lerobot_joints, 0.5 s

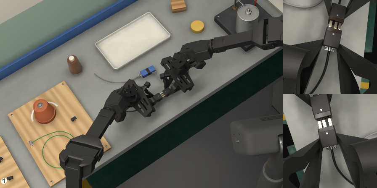R joints 47 19 99 18 47 128, 352 -88 38, 4 37 -93, 100 -2 3, 24. L joints 51 29 86 34 40 118, 355 -18 40, 1 -59 -81, -100 3 -3, 24. Camera -403 363 1540, 46 -21 -86, -55 -83 -10
{"right_j1.pos": 47.1, "right_j2.pos": 18.6, "right_j3.pos": 98.7, "right_j4.pos": 17.9, "right_j5.pos": 46.5, "right_j6.pos": 127.5, "right_grip.pos": 36, "left_j1.pos": 51.5, "left_j2.pos": 29.4, "left_j3.pos": 85.6, "left_j4.pos": 33.9, "left_j5.pos": 40.4, "left_j6.pos": 117.6, "left_grip.pos": 36}

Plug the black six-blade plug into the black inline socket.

{"right_j1.pos": 47.3, "right_j2.pos": 19.0, "right_j3.pos": 97.9, "right_j4.pos": 17.8, "right_j5.pos": 47.1, "right_j6.pos": 128.4, "right_grip.pos": 29, "left_j1.pos": 51.5, "left_j2.pos": 29.5, "left_j3.pos": 85.6, "left_j4.pos": 33.9, "left_j5.pos": 40.4, "left_j6.pos": 117.6, "left_grip.pos": 29}
